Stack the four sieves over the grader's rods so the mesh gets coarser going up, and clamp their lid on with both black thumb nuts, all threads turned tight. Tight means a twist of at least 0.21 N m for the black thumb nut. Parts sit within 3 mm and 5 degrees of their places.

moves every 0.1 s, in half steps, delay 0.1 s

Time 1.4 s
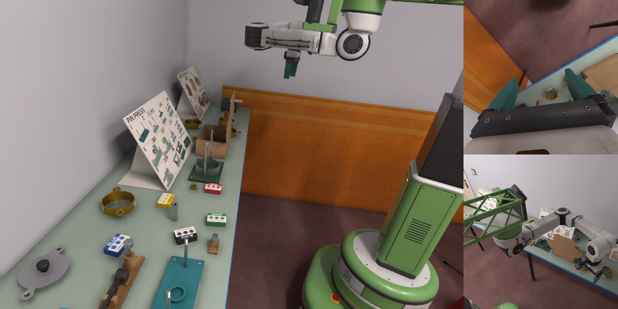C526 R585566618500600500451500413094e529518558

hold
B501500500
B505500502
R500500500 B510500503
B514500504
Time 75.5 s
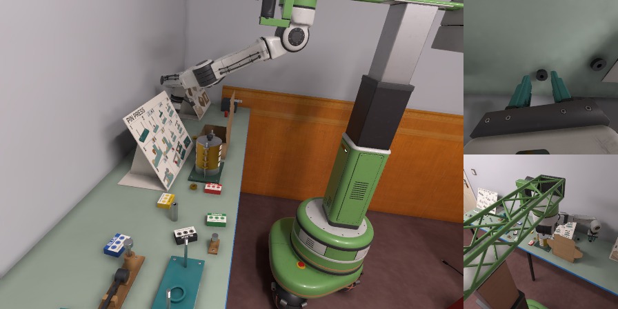C526 R432645609483599497516500401041e481559543

R492528498
R494526498
R496520500
R498512498
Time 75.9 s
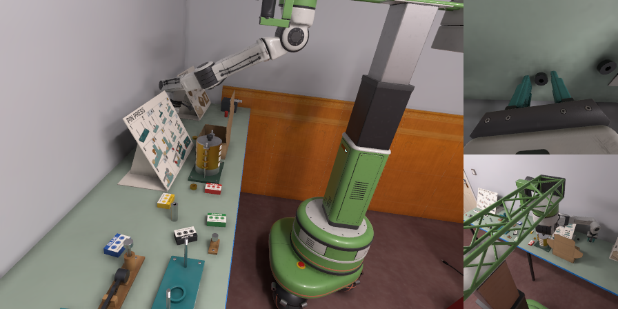C526 R430651609483599497516500401041e482561546

hold
hold
R500498500500500500460
hold
hold
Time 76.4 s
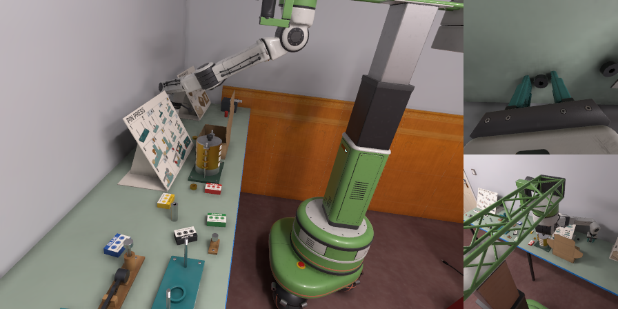C526 R430652609483599497516500401041e482562547

hold
hold
hold
hold
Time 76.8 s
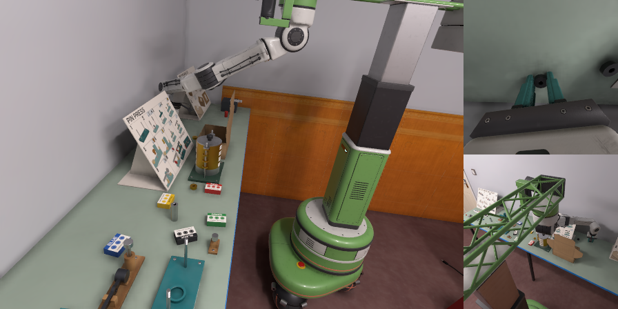C526 R429652609483599497516500401026e482562547

hold
R500482502
R500460502
R500428500e480466472
R500404498e476454466
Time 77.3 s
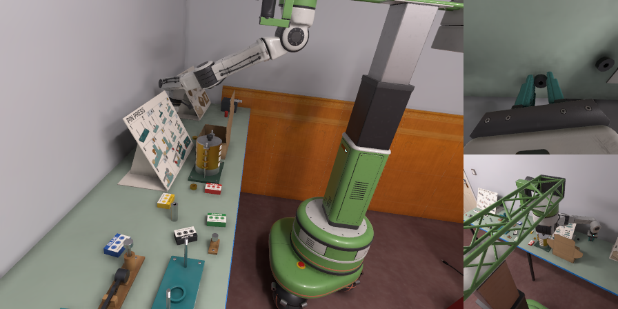C526 R429646609483598498516500401026e481560545

R500390498e476450468
R502390500e478450474
R504388496e480450474
R508388490e484450470
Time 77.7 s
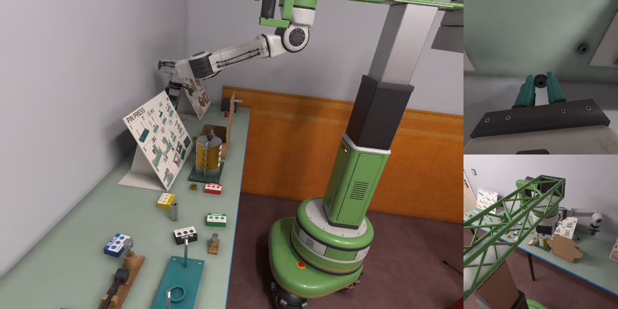C526 R430623609483598498516501401026e476550538

R518396474500502498500e490452454
R530408458500504498500
R542428438500506500500
R554450422498508500500
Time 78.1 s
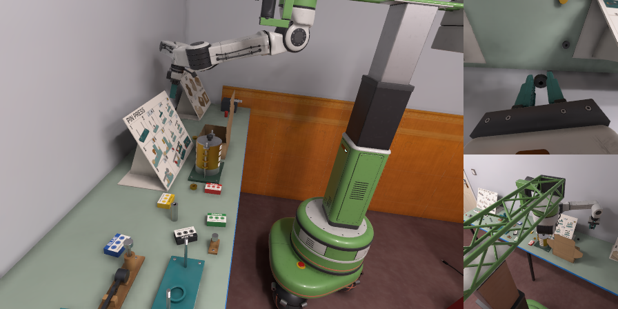C526 R434602602483598498514501401026e474540528

R562474412498508498500e530492402
R564490410500508498500e538496402
R564496408500508498500
R564500408498510498500
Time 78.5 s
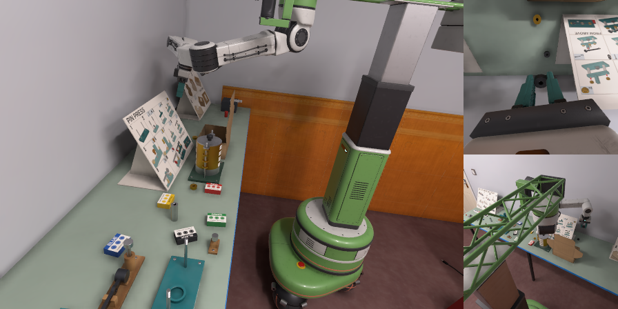C526 R447597583482598499508501400026e480538507

R564500408500510498500
R566502408500508498500e568498410
R566500408500508498500e576492410
R564500410500508498500e584492414
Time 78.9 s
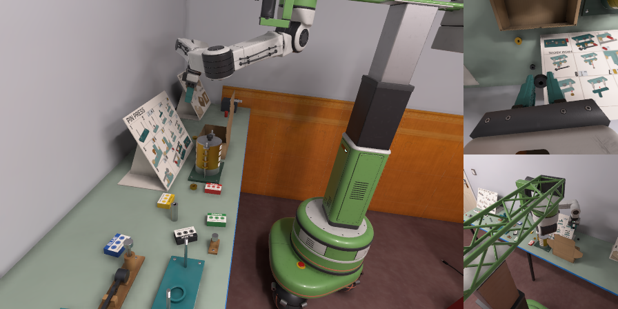C526 R461597563483598500502500400026e494539486

R564500408500508498500e592490418
R564502408500510500500e602486422
R566500408500510500500
R564498410500508500500
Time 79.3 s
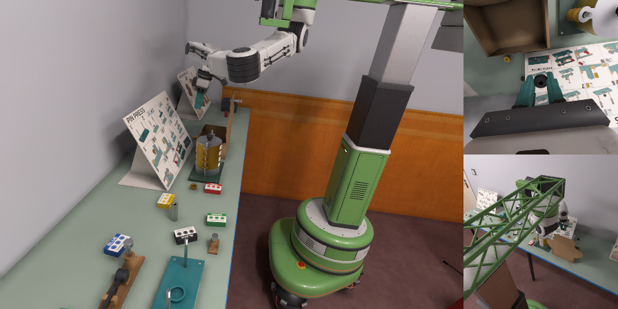C526 R474597543483598502495501400026e514537468

R564500410500508498500
R562502412498508498500
R552508426500506500500e614474468
R540520446500506500500
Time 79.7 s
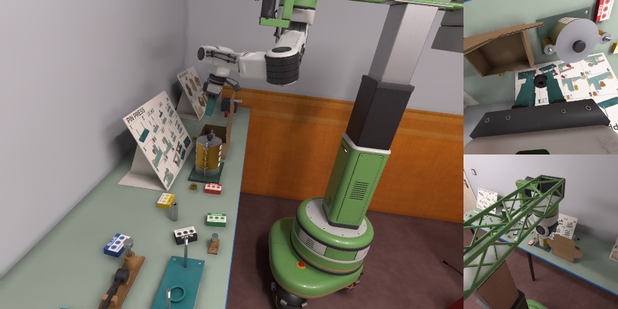C526 R488597524483599502489500401026e541532456

R524534468
R510544486
R502544496
R500534500
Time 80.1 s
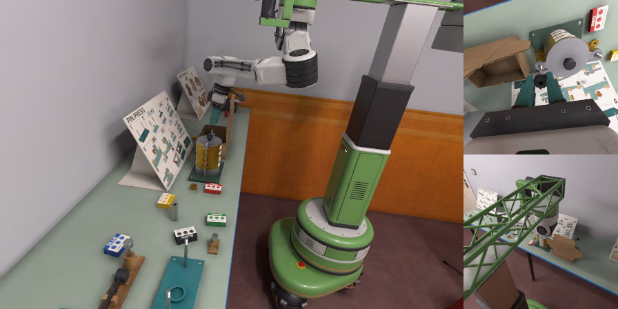C526 R492605518483599503487501401026e554533454

R500518500
R500506500
hold
hold
hold
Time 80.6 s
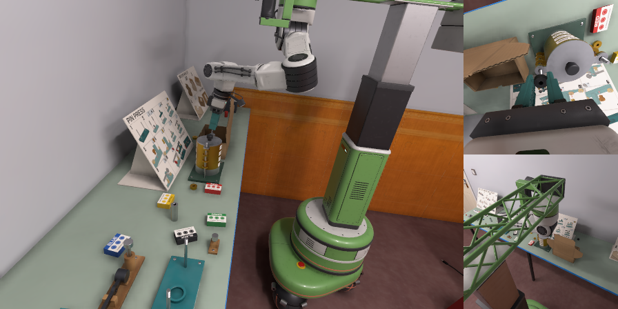C526 R492609518483599503487500401026e554536454

R500504500500488500500
R500508500500476500500
R500510500500472500500
R500510500500472500500
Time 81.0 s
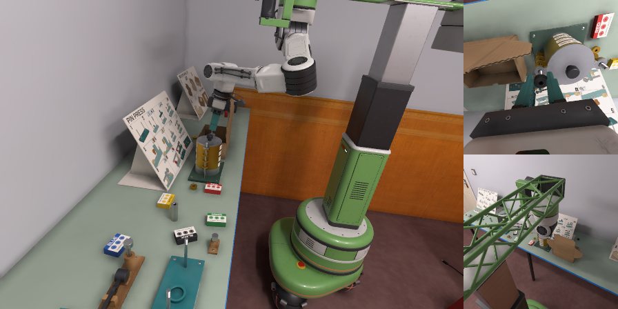C526 R492610518483599501498501400026e555538455

R500512500500470500500
R500512500500470500500
R500510500498472500500
R500510502500472500500
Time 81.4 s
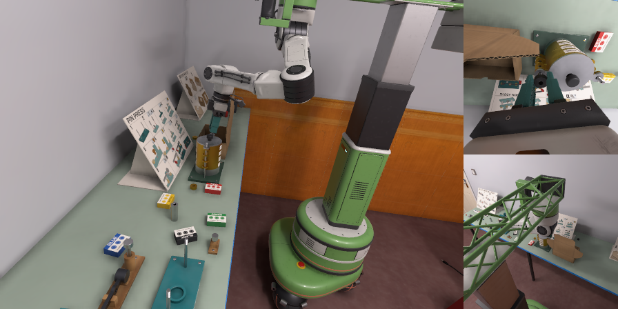C526 R492612518483599497520501402026e555544456

R500510500500472500500
R500508500500474500500
R500506500498484500500
R500506500500492500500
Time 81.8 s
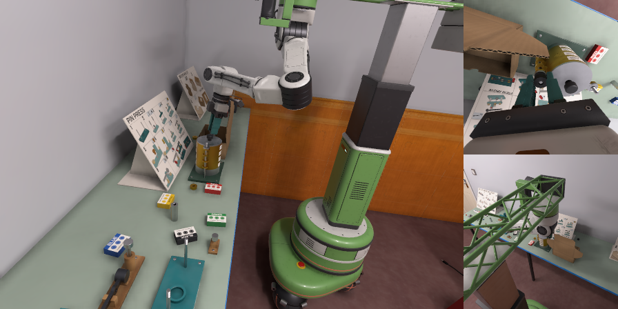C526 R492614518484598494537500407026e555549458

hold
hold
R500506500500498500510
R500506500500498500509
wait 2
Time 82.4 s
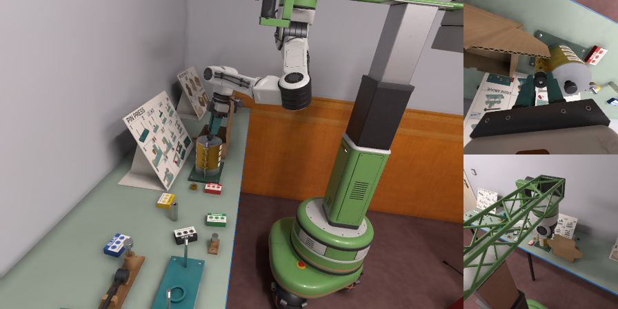C526 R492614518484598493539500408026e555550459

hold
hold
R500498500502498494500
R500498500508494486500e482494500
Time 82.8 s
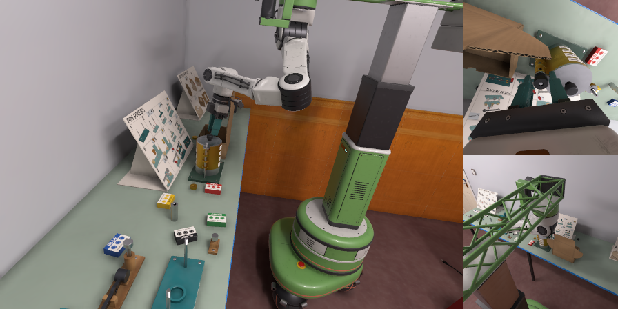C526 R492615518485599493540500408035e555550459

R500498502510494480466
R500498500510494480500
R500500500506494484500
hold
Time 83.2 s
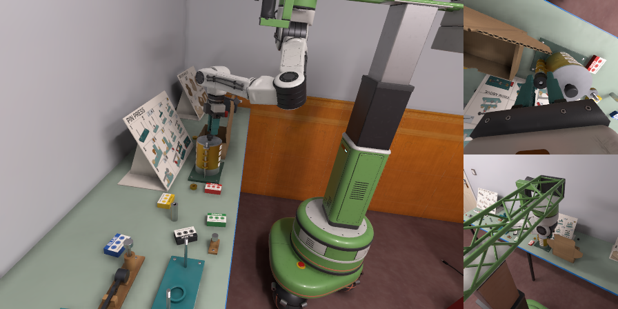C526 R492614518498600500544500410026e551550459

hold
R500500500500528500500
R500502500500560500500
R500502500500584500500
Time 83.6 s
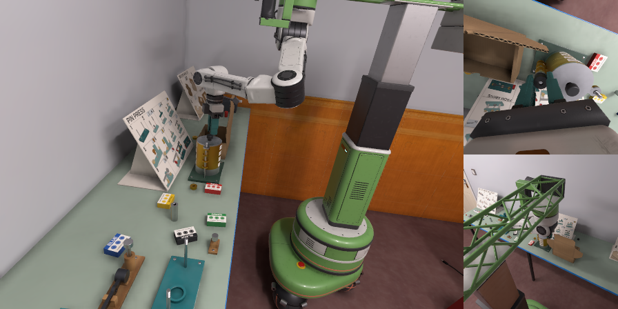C526 R492615518500600500531500405026e549549459

R500502500500598500500
R500504500500606500500e472446488
R500504500500608500500
R500504500500608500500
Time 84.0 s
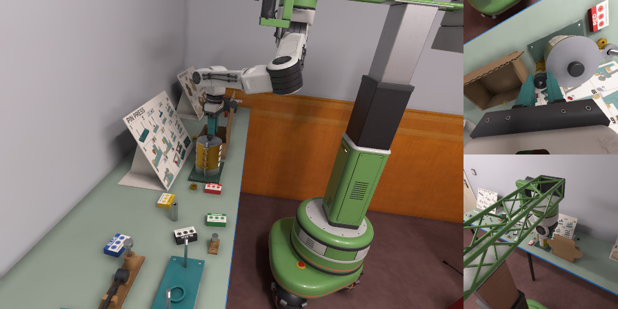C526 R492615518500600500459500409025e544539456

R500504500502608500500
R500504500500608500500e484472498
R500504500500608500500e490486500
R500504500502608500500e500498500
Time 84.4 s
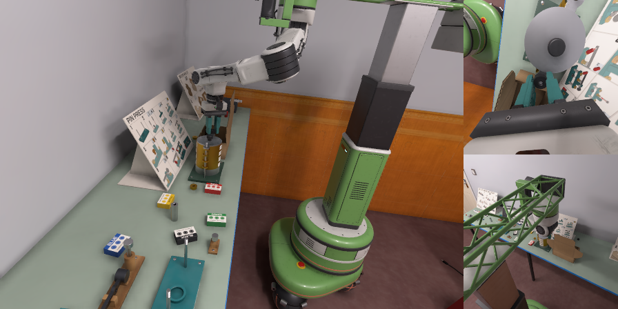C526 R492615518500600500406500466025e539530456

R500504500500606500500e500498498
R500504500500606500500e504508500
R500504500500608500500e502506500
R500502500500608500500e504508500
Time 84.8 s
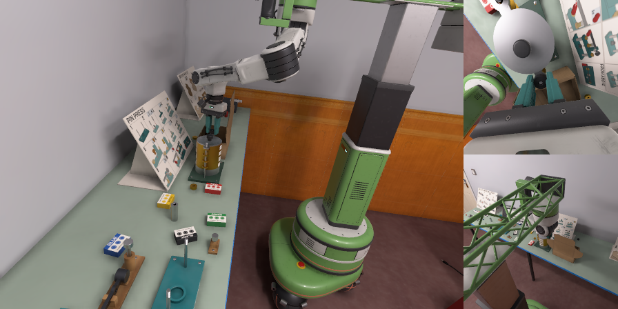C526 R492615518500600500410500543025e539529456

R500502500500608500500e500500500
R500502500502608500500e500498500
R502502500500608500500e504506500
R502502500500606500500e500504502
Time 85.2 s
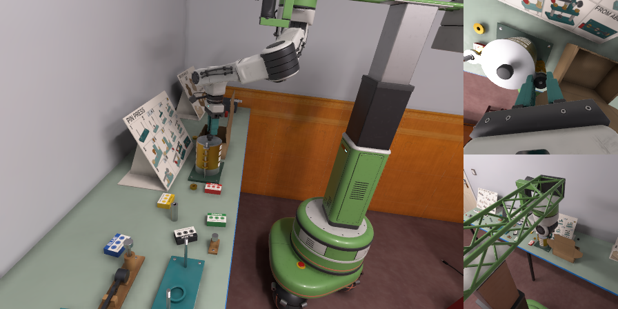C526 R492615518500600500469500595025e539529456

R502502500500604500510e498496500
R502502500500592500509e500500500
R502502500500574500500
R502502500500542500500
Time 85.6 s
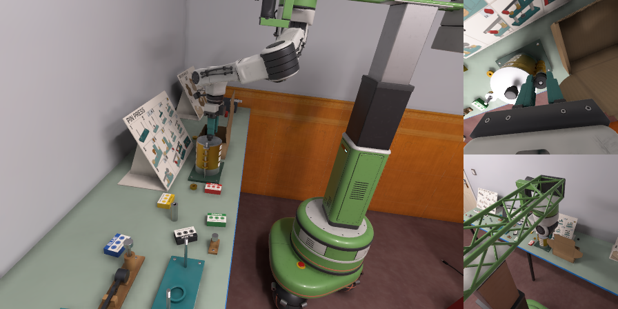C526 R492615518500600500539500592027e539529455

hold
hold
hold
hold
R500500500500472500500
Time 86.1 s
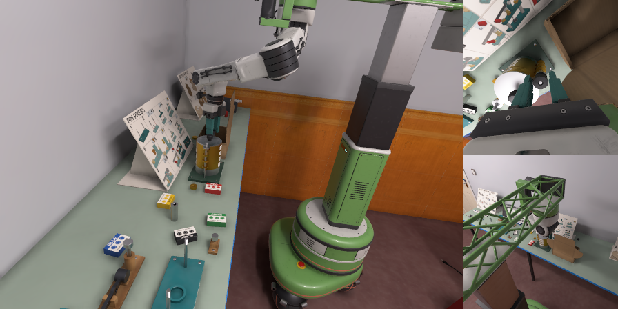C526 R492615518500600500550500587034e538528455

R500500500500440500500
R500500500500414500500e526544502
R500500500500400500500
R500500500500394500500
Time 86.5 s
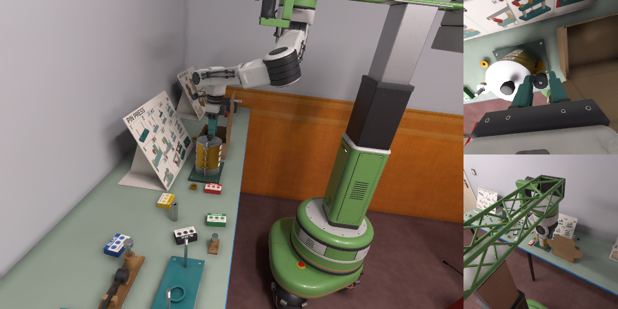C526 R492615518500600500503500600034e541533456

R500500500500392500500
R500500502500392500500
R500500502500392500500
R500500502498394500500
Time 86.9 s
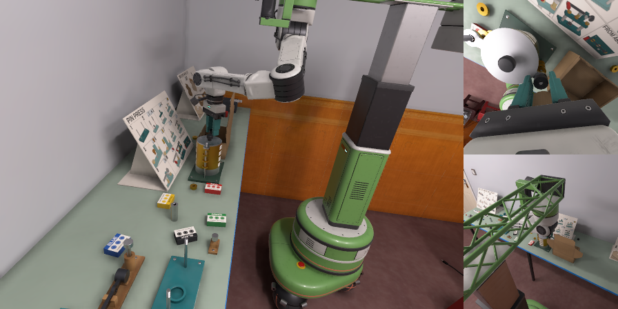C526 R492615518500600501430500572034e547544457

R500500500498394500500
R500498500500392500500e526562526
R500498500500392500500
R500500500500392500500
